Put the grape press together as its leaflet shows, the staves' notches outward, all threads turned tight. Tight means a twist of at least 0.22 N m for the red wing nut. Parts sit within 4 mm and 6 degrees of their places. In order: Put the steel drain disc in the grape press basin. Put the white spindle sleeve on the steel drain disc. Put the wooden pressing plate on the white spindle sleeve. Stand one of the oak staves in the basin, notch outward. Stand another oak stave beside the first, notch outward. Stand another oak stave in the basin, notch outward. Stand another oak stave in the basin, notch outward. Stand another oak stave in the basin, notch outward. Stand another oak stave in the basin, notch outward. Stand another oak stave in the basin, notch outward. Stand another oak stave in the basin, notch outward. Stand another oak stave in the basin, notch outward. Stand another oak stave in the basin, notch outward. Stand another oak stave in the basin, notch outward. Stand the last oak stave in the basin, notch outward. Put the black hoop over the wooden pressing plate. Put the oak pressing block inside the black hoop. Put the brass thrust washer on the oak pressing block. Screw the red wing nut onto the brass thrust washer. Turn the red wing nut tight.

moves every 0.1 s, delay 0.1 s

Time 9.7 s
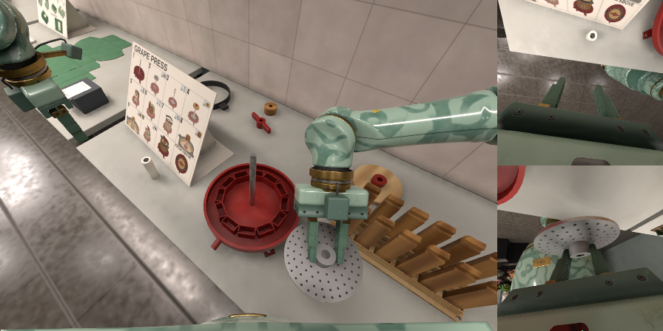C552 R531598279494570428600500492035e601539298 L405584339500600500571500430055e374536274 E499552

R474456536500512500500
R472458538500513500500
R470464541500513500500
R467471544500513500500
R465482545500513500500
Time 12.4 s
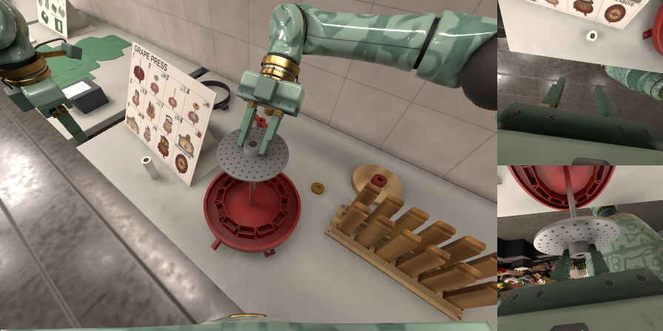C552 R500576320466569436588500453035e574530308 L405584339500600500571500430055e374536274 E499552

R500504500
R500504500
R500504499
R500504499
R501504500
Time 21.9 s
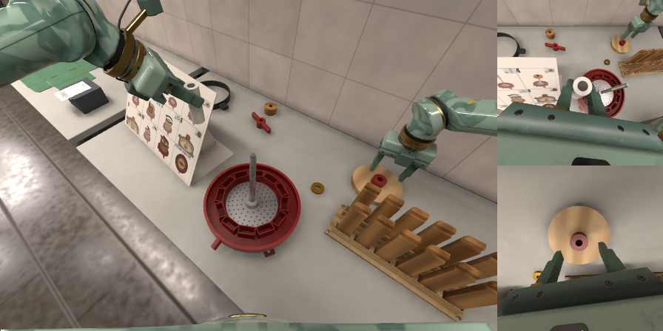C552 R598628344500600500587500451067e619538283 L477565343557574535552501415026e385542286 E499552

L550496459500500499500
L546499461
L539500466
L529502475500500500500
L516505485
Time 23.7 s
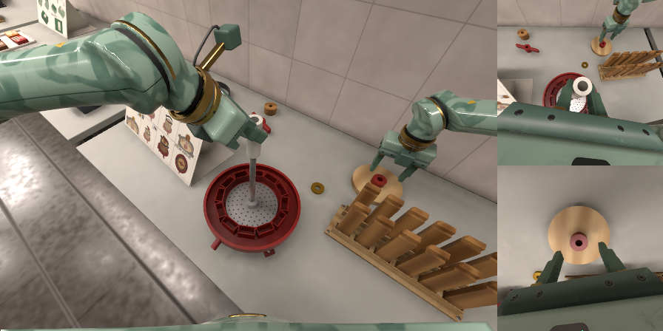C552 R598628344500600500587500451067e619538283 L504568322558574536553500415026e401538298 E499552

L500505500
L500505499
L500504499
L500504499
L500504500
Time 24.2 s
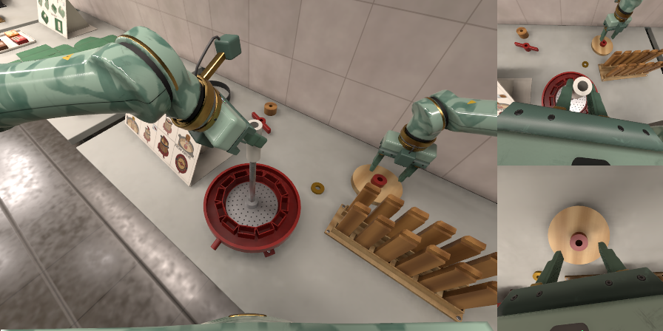C552 R598628344500600500587500451067e619538283 L504571322558574536553500415026e401541298 E499552

L500504500
hold
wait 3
L500499499
hold
L500499499
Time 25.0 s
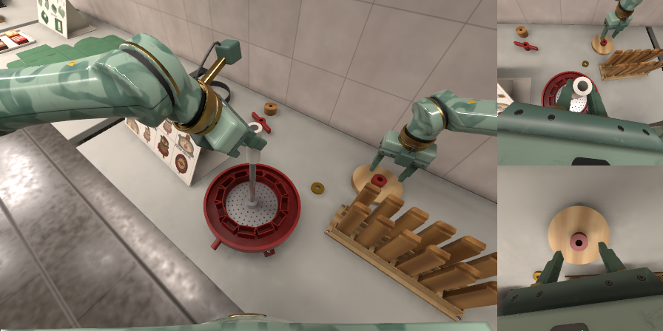C552 R598628344500600500587500451067e619538283 L504572322558574536553500415026e401542298 E499552

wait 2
L500507500
L500517500
L500527500
L500533499
L500536499
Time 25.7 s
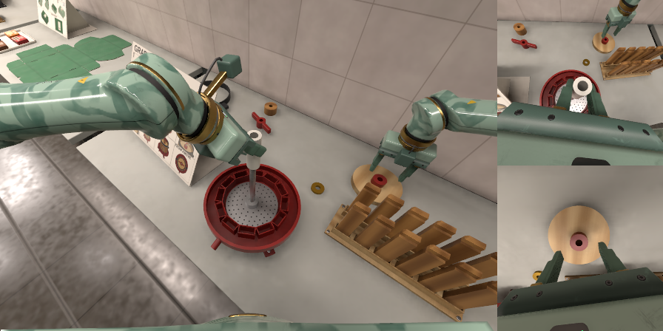C552 R598628344500600500587500451067e619538283 L504578322558573536553500415026e401546298 E499552

L500536500
L500537499
L500537499
L500536499
L500535499
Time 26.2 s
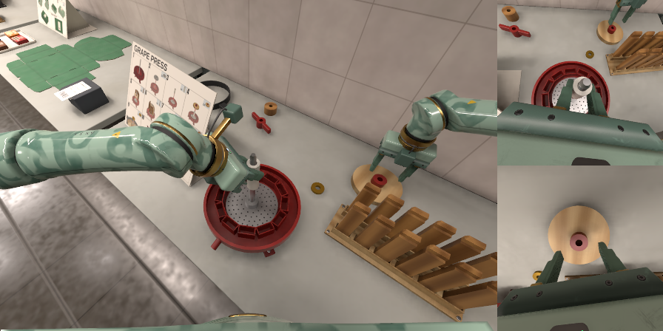C552 R598628344500600500587500451067e619538283 L504598322558573536553500415026e400560294 E499552

L500528500
L500520500
L500513499
L500509499
hold
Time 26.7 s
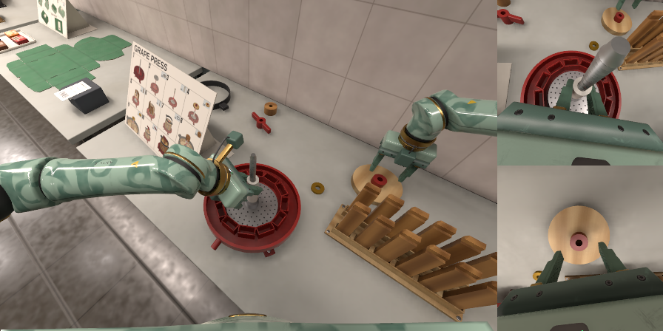C552 R598628344500600500587500451067e619538283 L504612321558573536553500415026e401569290 E499552

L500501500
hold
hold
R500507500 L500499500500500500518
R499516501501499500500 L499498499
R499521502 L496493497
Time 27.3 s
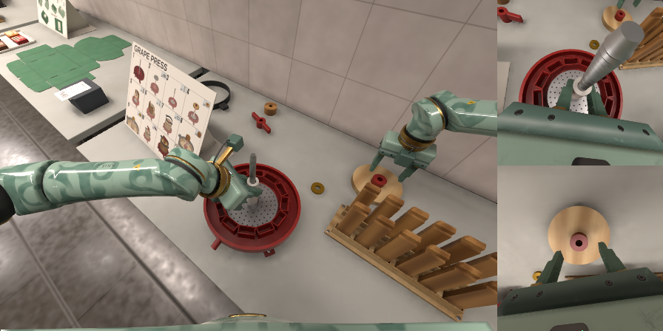C552 R598629344500600500587500451067e619539283 L504613322558573536553500415037e401569290 E499552

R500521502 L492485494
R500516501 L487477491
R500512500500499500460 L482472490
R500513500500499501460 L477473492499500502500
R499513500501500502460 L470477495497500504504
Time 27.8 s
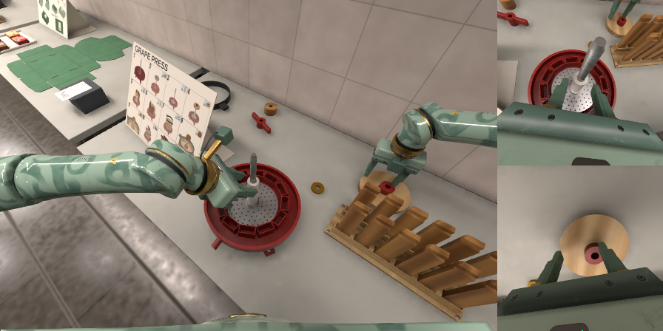C552 R598636345501600500588499452063e617543287 L499604319558573536553500415044e396564289 E499552

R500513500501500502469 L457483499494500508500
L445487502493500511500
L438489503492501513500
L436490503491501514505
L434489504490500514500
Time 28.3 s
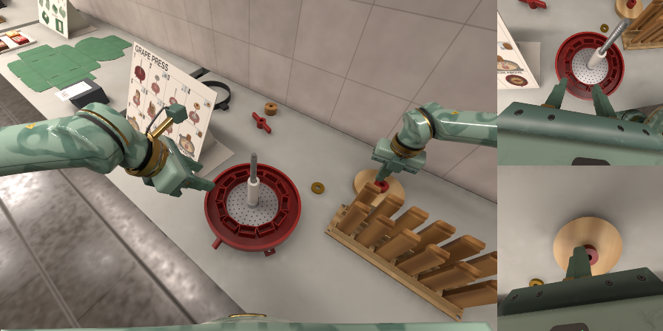C552 R598636346499600501588501452000e617544286 L474595317546584529553501415048e380548280 E499552

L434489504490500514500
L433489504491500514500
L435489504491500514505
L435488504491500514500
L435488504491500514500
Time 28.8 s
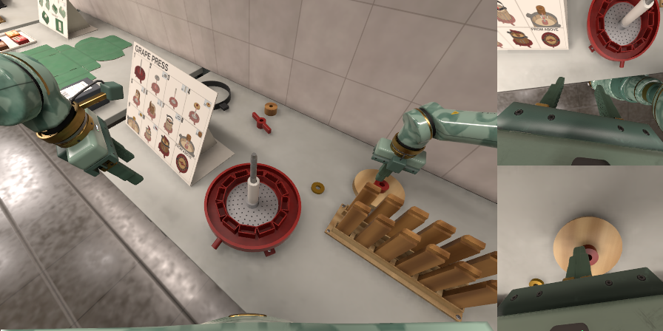C552 R598636346499600501588501452000e617543286 L438590318523596514553500415058e369538265 E499552

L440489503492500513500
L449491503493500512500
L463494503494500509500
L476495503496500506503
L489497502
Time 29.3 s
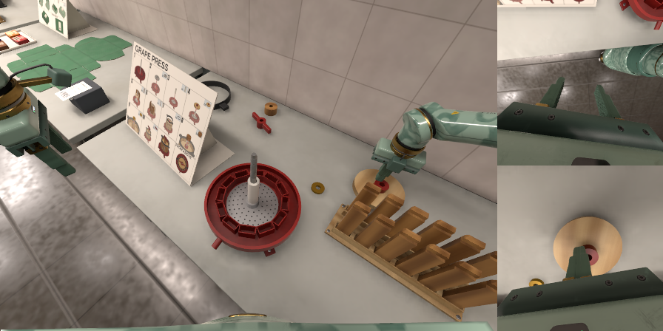C552 R598636346499600501588501452000e617543286 L409584319503600502553500415058e367534259 E499552

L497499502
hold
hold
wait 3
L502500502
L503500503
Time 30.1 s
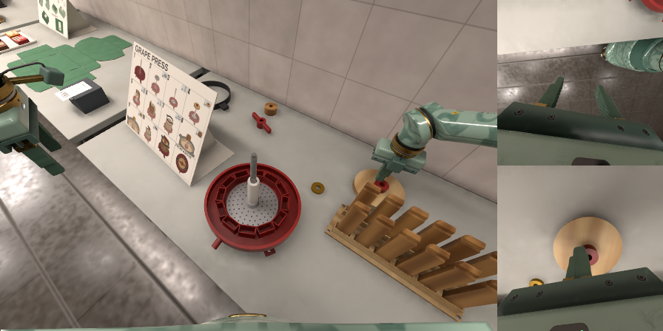C552 R598636346499600501588501452000e617543286 L405584319501600500553500415061e366534259 E499552

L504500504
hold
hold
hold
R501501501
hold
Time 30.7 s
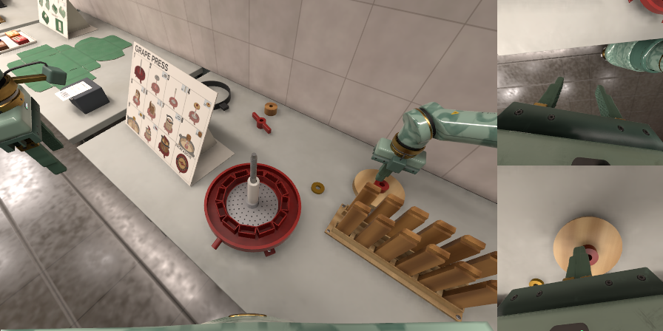C552 R598636346499600501588501452000e617543286 L406584320501600500553500415061e367534260 E499552

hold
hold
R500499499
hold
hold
